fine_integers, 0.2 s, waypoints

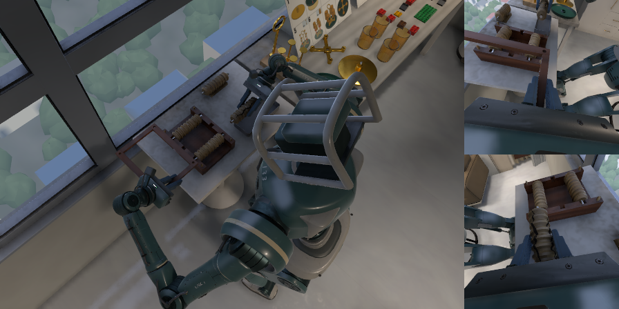R 361 -253 871, 13 75 -65, 99 -17 0, 41. L 391 131 888, -14 -82 -56, -98 18 -1, 16. Base. Camera 10 431 1977, 23 -40 -89, -83 -56 4
36108,-25335,87138,-18673,-15737,-8663,4061,39087,13091,88782,14584,-17532,7827,1557,0,0,0

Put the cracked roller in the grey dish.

34238,-28989,85815,-18609,-15788,-8619,3107,39103,13096,88805,14574,-17558,7865,0,5,3,1
